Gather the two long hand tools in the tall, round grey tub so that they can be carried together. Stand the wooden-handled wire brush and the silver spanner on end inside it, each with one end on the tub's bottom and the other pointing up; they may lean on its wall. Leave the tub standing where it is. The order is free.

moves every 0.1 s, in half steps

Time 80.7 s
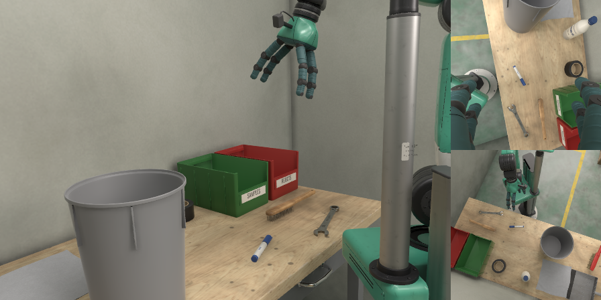C511 R531504474463593502439474575126t518426647i518574647m482574647r482426647e619472444

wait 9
R499502503t500501500i500499500m500499500r500501500
R496514519507504497500t500512500i500488500m500488500r500512500
R490530542516510491500
R490550566522514486500t500510499i500490499m500490499r500510499
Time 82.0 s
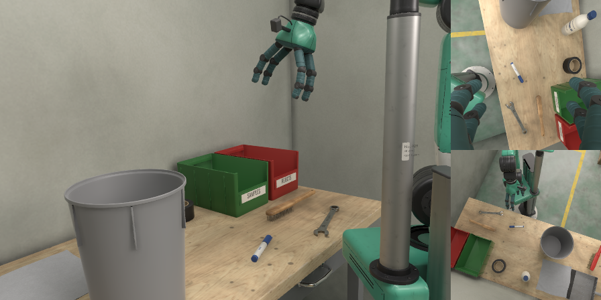C511 R530507478466594508441472576112t518436647i518564647m482564647r482436647e618472445

R492562580527516482500t500507499i500490499m500490499r500510499
R500570588532516479500t500506500i500489500m500489500r500511500
R506574587533514476500t500506500i500488500m500488500r500512500
R512576587533510476500t500506500i500488498m500488498r500512498
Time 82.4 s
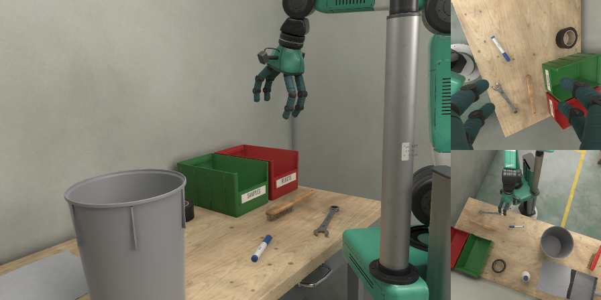C511 R530520495481594529444465575091t518444647i518551647m482551647r482449647e612471448

R519578586532508475500t500507500i500488494m500488494r500512494
R527580584532504473500t500508500i500487488m500487488r500513488
R530580583531502471500t500509499i500487486m500487486r500513486
R536582580528500470500t500509495i500496493m500496493r500504493
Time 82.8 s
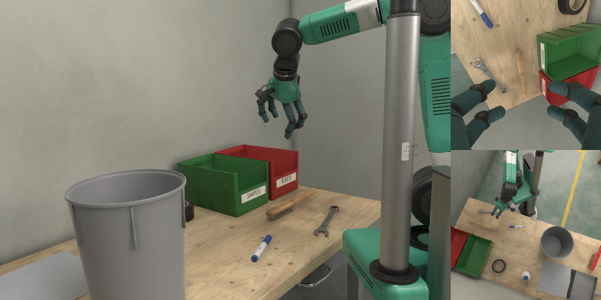C511 R536536512499588548440461569064t518454646i518534635m482534635r482466635e605472451

R539584579528498470500t500509491i500497495m500497495r500503495
R544584575524494470500t500510488i500498498m500498498r500502498
R547584571519492470500t500511493i500497499m500497499r500503499
R551586569516490471500t500511499i500487495m500487495r500513495
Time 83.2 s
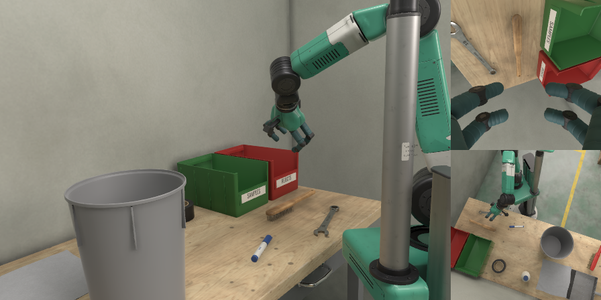C511 R544552528514577562430464561047t518467635i518530631m482530631r482470631e597473456

R554586568512490473500t500498501i500499500m500499500r500501500
R559586564506488473500t500498495i500502500m500502500r500498500
R559586559502488475500t500499495i500504501m500504501r500496501
R562588556499488478500i500503501m500503501r500497501
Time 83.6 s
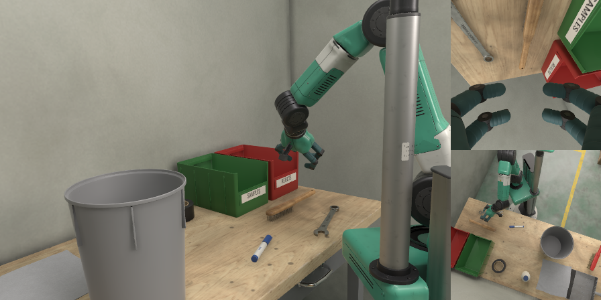C511 R554567539522571567420473554043t518469633i518528630m482528630r482472630e588476464

R565590552496490480500t500501499
R568590549493490484500
R568590544489492485500i500501500m500501500r500499500
R570588539486492489500
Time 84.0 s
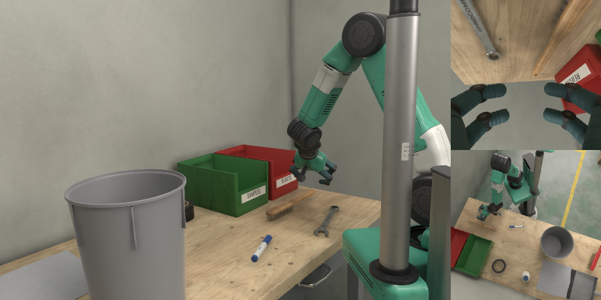C511 R567585549526571566414486549044t518470631i518530631m482530631r482471631e583481478

R570588534483494492500
R568586529482494495500
R561580523483496497500
R550568515486498498500
